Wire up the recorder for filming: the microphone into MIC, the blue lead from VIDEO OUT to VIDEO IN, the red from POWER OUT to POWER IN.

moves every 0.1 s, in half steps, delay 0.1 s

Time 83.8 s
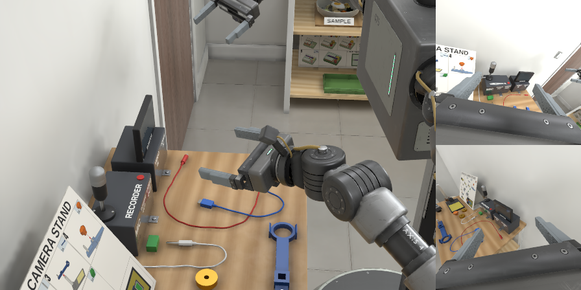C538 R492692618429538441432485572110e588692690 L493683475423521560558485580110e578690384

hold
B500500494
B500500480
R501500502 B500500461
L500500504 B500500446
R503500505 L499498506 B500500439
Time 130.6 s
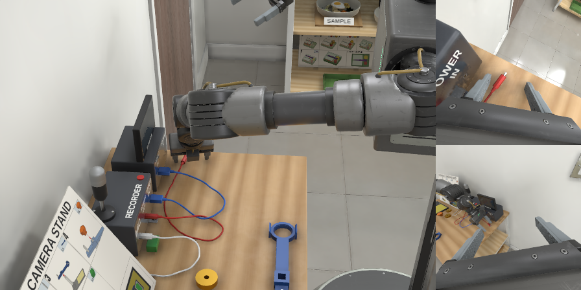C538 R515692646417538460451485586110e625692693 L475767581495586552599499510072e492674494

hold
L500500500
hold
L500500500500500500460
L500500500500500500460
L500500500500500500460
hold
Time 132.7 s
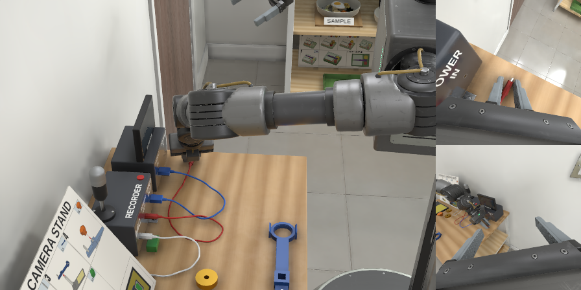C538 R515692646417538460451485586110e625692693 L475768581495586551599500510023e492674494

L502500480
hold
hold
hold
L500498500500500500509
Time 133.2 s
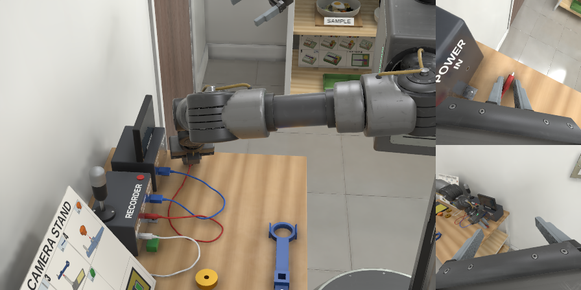C538 R515692646417538460451485586110e625692693 L476768579495586552599500510023e491674491

hold
hold
hold
hold
L500500493
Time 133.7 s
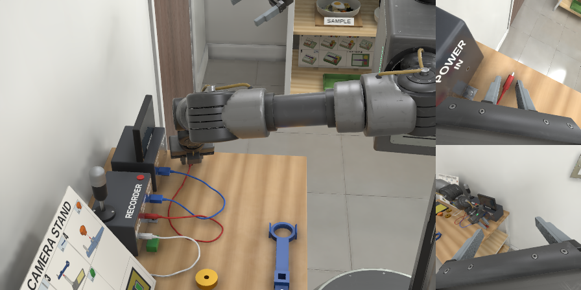C538 R515692646417538460451485586110e625692693 L476767579495586552599500510032e491674491

L501500487
L503500489
L501500494
hold
hold
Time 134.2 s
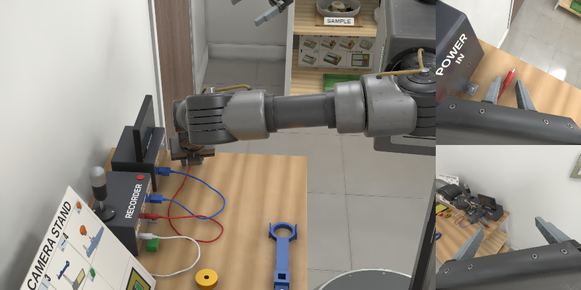C538 R515692646417538460451485586110e625692693 L476767577495585552599500510032e491674489

L500500500500500500468
hold
hold
hold
hold
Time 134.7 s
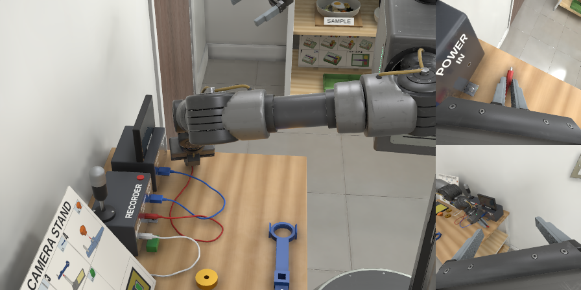C538 R515692646417538460451485586110e625692693 L476767577495586552599500510012e491674489

hold
L500496500500498500500
L500476500500494500500
L497454499500484500500
L497448499500464500500e496464493
L499458498500446500500e498470504
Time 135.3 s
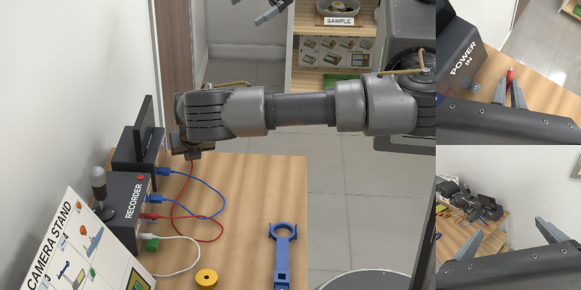C538 R515692646417538460451485586110e625692693 L475760577488586550597500523012e490669488

L500478500500436500500e501488516
L499494498500430500500
L497502499498428501500
L497506499498426501500
L498506501498426501500
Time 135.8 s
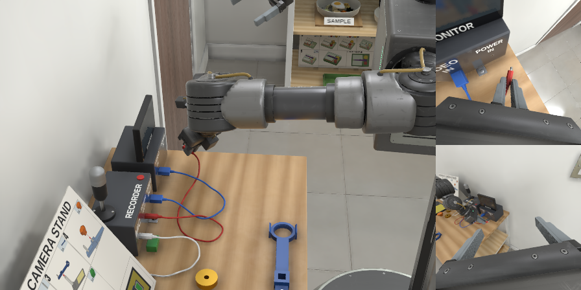C538 R515692646417538460451485586110e625692692 L475758576462586535566499575012e492670497

L499506498498426501500
L492506498498432501500
L486506500498442501500
L475504502500458500500
L471502502500476500500
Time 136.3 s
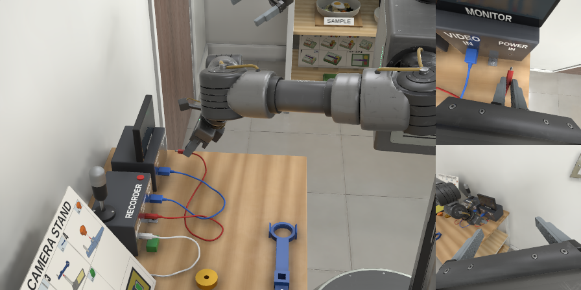C538 R515692646417538460452485586110e625692692 L472759576449585510519500598012e498675515

L477500500500490500500
L491500501
hold
hold
hold
hold
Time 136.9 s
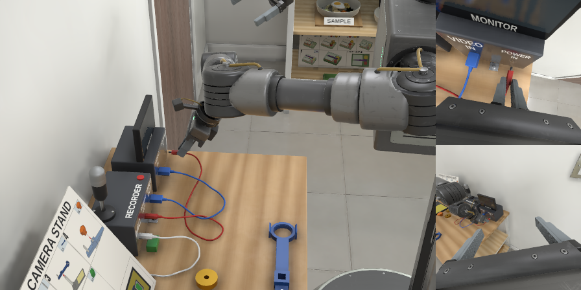C538 R515692646417538460451485586110e625692692 L469759577449585508514500599012e499675516

hold
L497500499
L496500500500498500500
L493498500
L493498500
L491498501
L493500500
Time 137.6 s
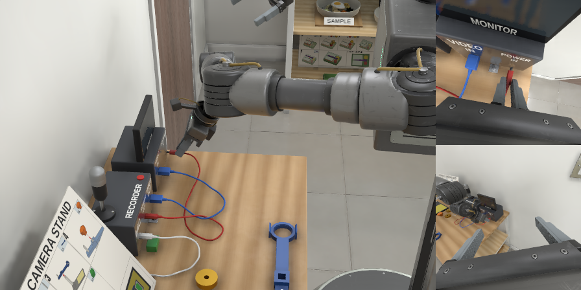C538 R515692646417538460451485586110e625692692 L467759577449586507513500599012e499675516

L491500501
L488500500
L488500500
L487498501
L485498502501498502500
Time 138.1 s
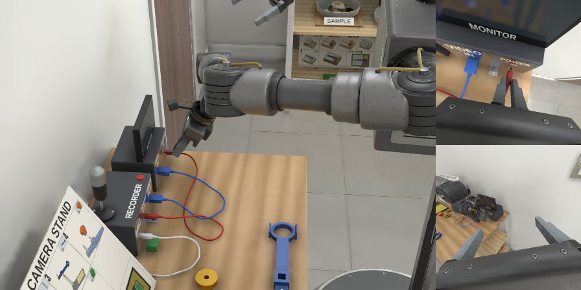C538 R515692646417538460452485586110e625692692 L466759577449586507514500599012e499675516

L481500503
L481500503
L478500502
L478500502
L479500501
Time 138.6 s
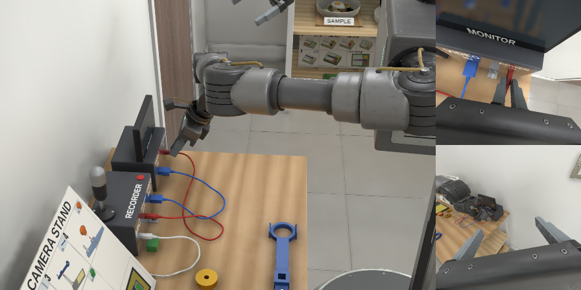C538 R516692646417538460452485586110e625692692 L464759577450586507513500599012e500675517

L475500502
L473500503
L496502500501500502500
hold
hold
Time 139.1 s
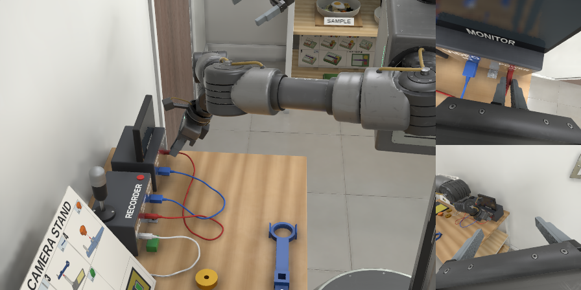C538 R515692646417538460451485586110e625692692 L464759577450586507513500599012e499675517

hold
hold
hold
L499498498500500504500
L503498498
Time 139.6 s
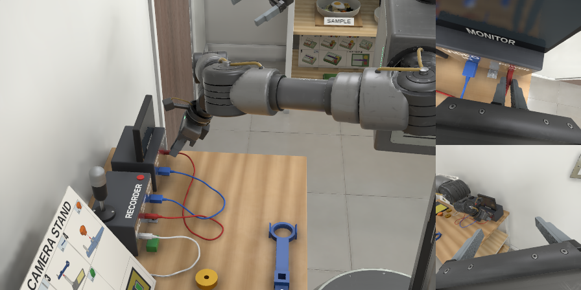C538 R515692646417538460452485586110e625692692 L464759577450586507513500599012e499675517

hold
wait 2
L503498498500498500533
hold
L503498498500500500500
hold
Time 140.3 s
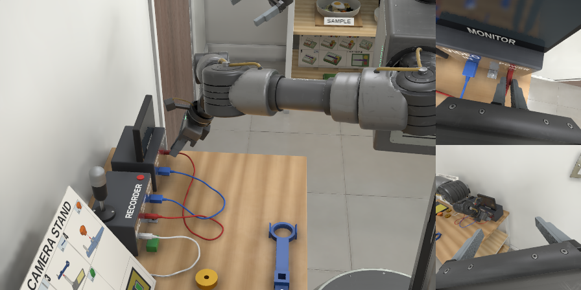C538 R515692646417538460451485586110e625692692 L464759577449585507513500599018e499675516

hold
hold
L506488499
L515466498
L529440498e493450500
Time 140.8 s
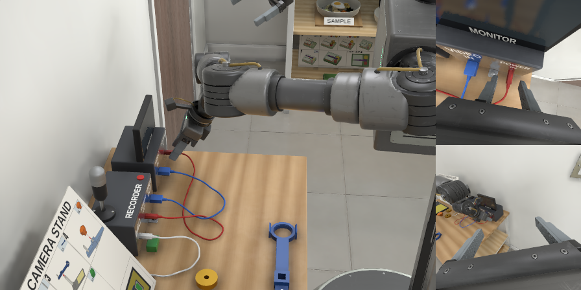C538 R515692646417538460451485586110e625692692 L465757577449585507513500599045e499673516

L547422496e497418511
L564414493e506390525
L579414491e519372530
L586424486e533372538
L584432487e544378541
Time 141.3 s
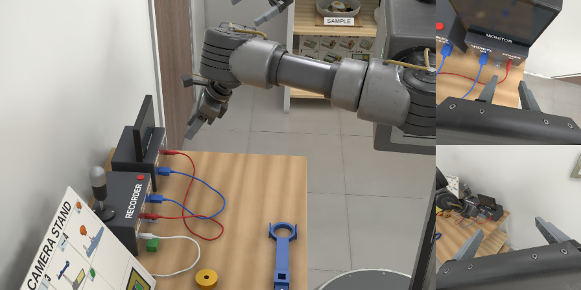C538 R515692646417538460451485586110e625692692 L480737576448585508513499599045e501646521

L572448488e542408533
L554462492e537434524
L532478494e528456518
L512492497e513482509
Le505494504
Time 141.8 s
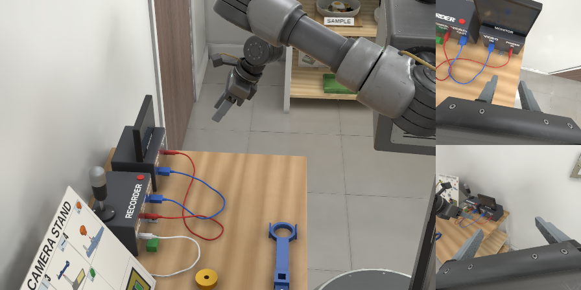C538 R515692646417538460451485586110e625692692 L494727573448585507513500599045e509630526

hold
hold
hold
hold
hold
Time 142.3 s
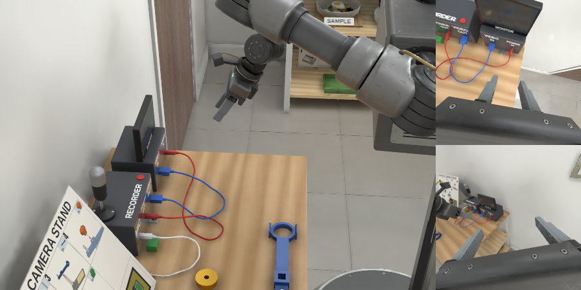C538 R515692646417538460451485586110e625692692 L494727573448585507513500599045e509630526

hold
hold
hold
hold
hold
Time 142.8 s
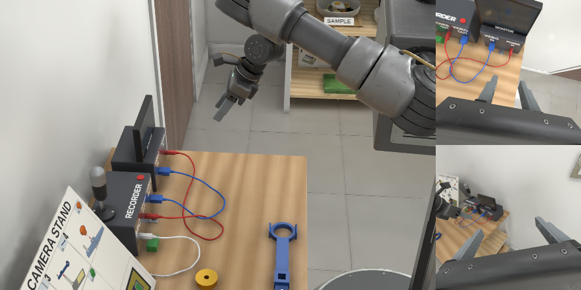C538 R515692646417538460451485586110e625692692 L494727573448585507513500599045e509630526

done
